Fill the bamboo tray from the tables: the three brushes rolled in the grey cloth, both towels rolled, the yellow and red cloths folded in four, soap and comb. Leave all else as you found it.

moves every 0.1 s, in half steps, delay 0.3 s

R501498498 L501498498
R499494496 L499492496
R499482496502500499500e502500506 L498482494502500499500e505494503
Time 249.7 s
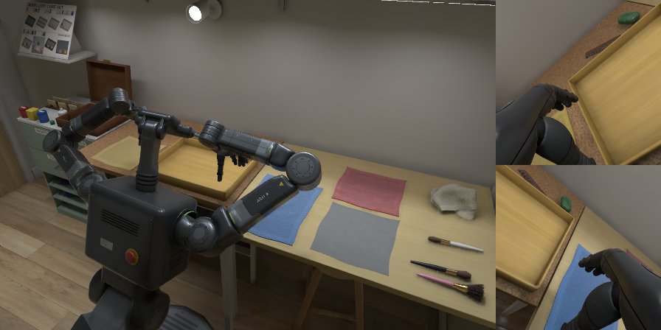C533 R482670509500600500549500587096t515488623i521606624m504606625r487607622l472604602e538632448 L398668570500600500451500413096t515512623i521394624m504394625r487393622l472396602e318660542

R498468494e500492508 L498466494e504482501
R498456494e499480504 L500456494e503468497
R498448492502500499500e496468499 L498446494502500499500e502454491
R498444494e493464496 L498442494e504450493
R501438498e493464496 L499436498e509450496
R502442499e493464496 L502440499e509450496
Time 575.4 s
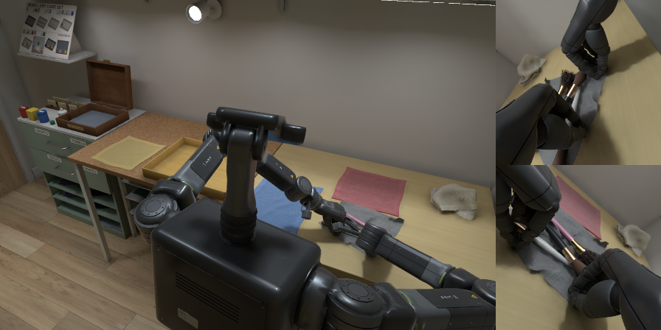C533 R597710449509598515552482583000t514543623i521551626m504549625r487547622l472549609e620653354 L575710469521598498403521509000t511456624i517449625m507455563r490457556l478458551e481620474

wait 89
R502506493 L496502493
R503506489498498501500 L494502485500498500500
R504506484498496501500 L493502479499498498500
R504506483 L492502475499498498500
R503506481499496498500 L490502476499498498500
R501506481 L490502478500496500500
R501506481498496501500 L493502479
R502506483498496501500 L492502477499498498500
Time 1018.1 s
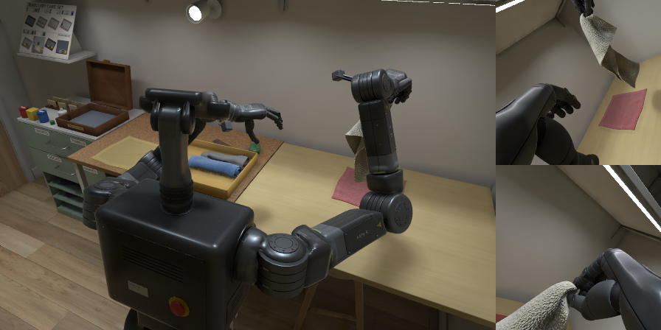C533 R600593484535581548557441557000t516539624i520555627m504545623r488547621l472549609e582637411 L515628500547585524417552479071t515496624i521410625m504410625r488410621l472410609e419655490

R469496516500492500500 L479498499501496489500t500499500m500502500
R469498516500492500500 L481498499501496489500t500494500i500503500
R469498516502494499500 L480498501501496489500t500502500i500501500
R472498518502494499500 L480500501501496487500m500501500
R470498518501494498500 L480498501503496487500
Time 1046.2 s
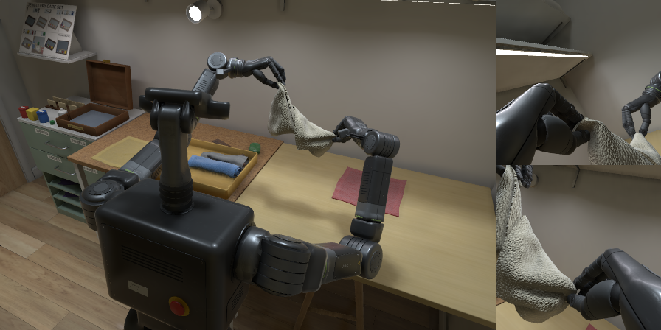C533 R572634501466574558512442581000t517539624i520555627m504545623r488547621l472549609e571672407 L527596525574563478436577507000t516463625i521449626m504452624r488453622l472451609e439628489

hold
hold
hold
hold
hold
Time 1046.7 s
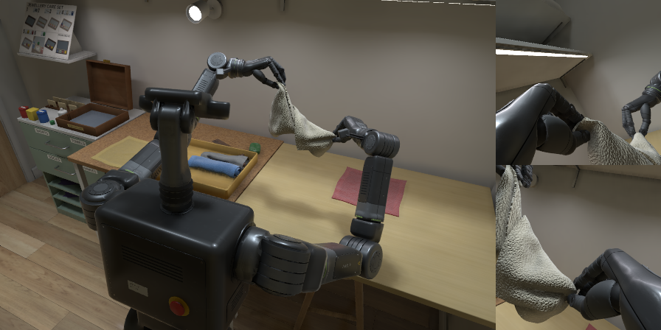C533 R572634501466574558512442581000t517539624i520555627m504545623r488547621l472549609e571672407 L527596525574563478436577507000t516463625i521449626m504452624r488453622l472451609e439628489

hold
hold
R494504502501498502500
R490512503499496504500t500512495i500489496m500504501r499504501l499504501
R489518505500496506500t499496499i501506500m499517503r499516502l498514502
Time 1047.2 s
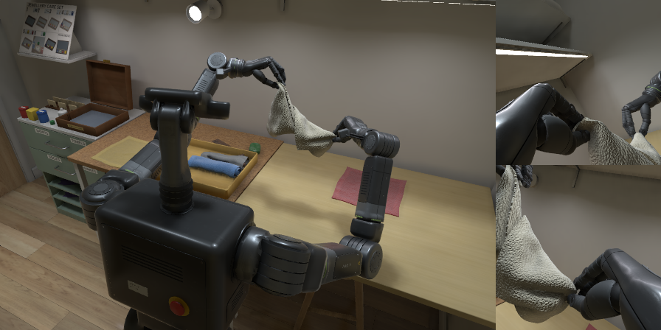C533 R572634501466574558512442581000t517539624i520555627m504545623r488547621l472549609e571672407 L527596525574563478436577507000t516463625i521449626m504452624r488453622l472451609e439628489

R489518505502496506500t498481500i501517499m499527503r499525501l499526501
R487518505502496506500t498477501i501520499m500529502r500527501
R486516504t499479501i500518498m501519500r501516499l501513499
R486516504501498504500t500491500i500509499m501508499r501508499l502508498
R488514503502496506500i500502499
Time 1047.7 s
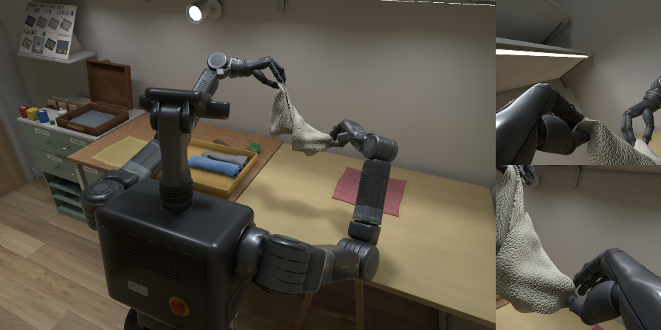C533 R570637502462573557512442581019t515530624i521565627m503564626r486565623l470567611e570675407 L527596525574563478436577507000t516463625i521449626m504452624r488453622l472451609e439628489

R500506494500494508500
R514498482500494508500 L498498499
R522492474503494510500
R524494471503492510500
R524492471501492510500
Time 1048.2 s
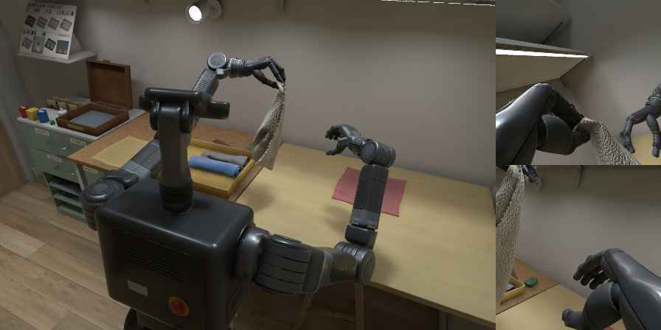C533 R569641502456570556512443581045t515517624i521577625m504577625r487578622l473579609e568677407 L527596525574563478436577507000t516463625i521449626m504452624r488453622l472451609e439628489

R522492474501492510500
R522490474501492510500
R519492477503494510500
R512492482502496506500
hold
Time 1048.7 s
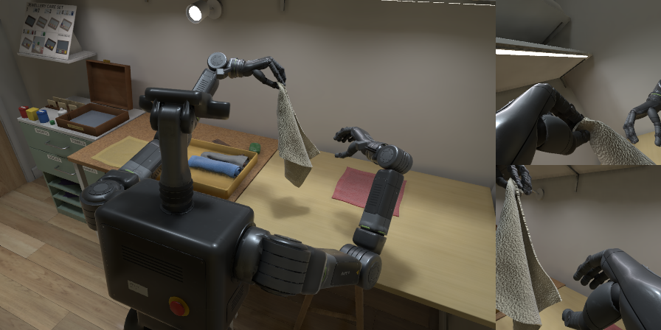C533 R574639496446565554512443581045t515517624i521577625m504577625r487578622l473579609e570677404 L527596525574563478436577507000t516463625i521449626m504452624r488453622l472451609e440628489

hold
hold
hold
hold
hold
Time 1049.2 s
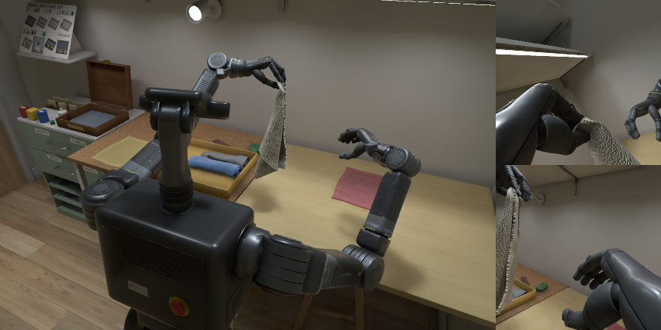C533 R577639493443563553512442581045t515517624i521577625m504577625r487578622l473579609e571677402 L527596525574563478436577507000t516463625i521449626m504452624r488453622l472451609e440628489

hold
hold
hold
hold
hold
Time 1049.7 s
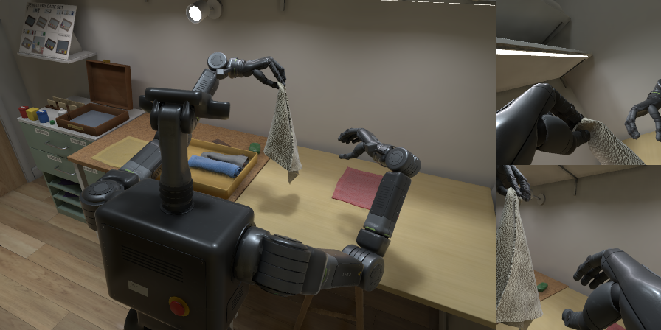C533 R577639493443563553512442581045t515517624i521577625m504577625r487578622l473579609e571677402 L527596525574563478436577507000t516463625i521449626m504452624r488453622l472451609e440628489

hold
hold
hold
hold
hold
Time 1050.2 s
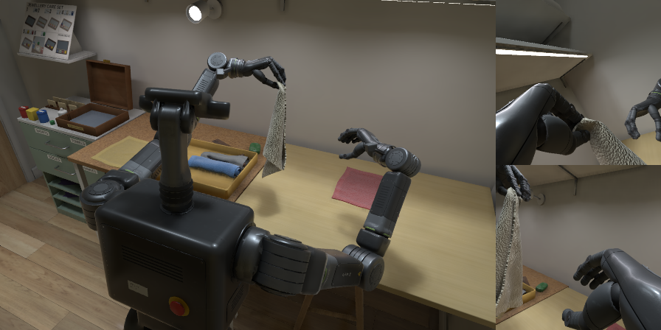C533 R577639493443563553512442581045t515517624i521577625m504577625r487578622l473579609e571677402 L527596525574563478436577507000t516463625i521449626m504452624r488453622l472451609e440628489

hold
hold
hold
hold
hold
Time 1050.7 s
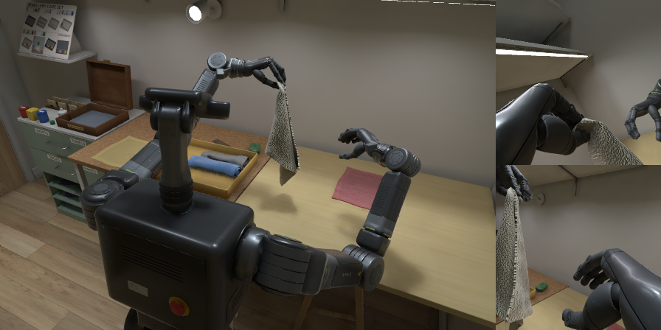C533 R577639493443563553512442581045t515517624i521577625m504577625r487578622l473579609e571677402 L527596525574563478436577507000t516463625i521449626m504452624r488453622l472451609e440628489

hold
hold
hold
hold
hold
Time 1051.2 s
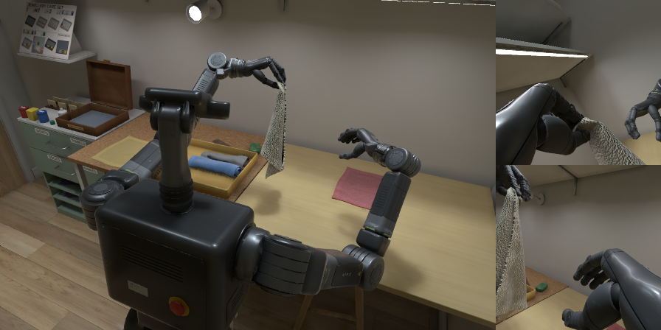C533 R577639493443563553512442581045t515517624i521577625m504577625r487578622l473579609e571677402 L527596525574563478436577507000t516463625i521449626m504452624r488453622l472451609e440628489

hold
hold
hold
hold
hold
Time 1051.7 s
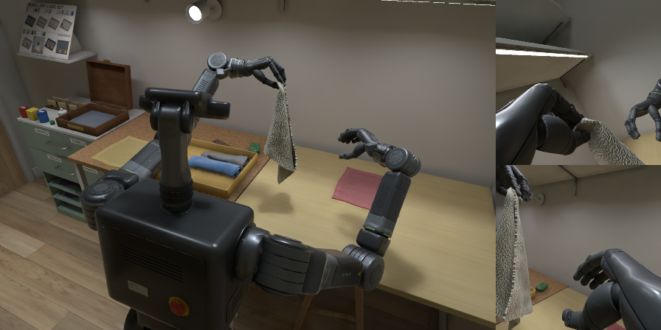C533 R577639493443563553512442581045t515517624i521577625m504577625r487578622l473579609e571677402 L527596525574563478436577507000t516463625i521449626m504452624r488453622l472451609e440628489

hold
hold
hold
hold
hold
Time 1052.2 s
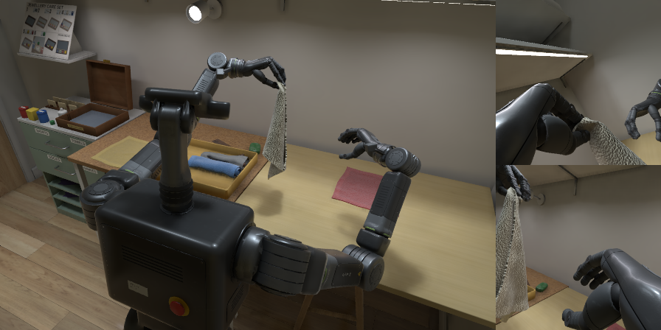C533 R577639493443563553512442581045t515517624i521577625m504577625r487578622l473579609e571677402 L527596525574563478436577507000t516463625i521449626m504452624r488453622l472451609e440628489

hold
hold
hold
hold
hold
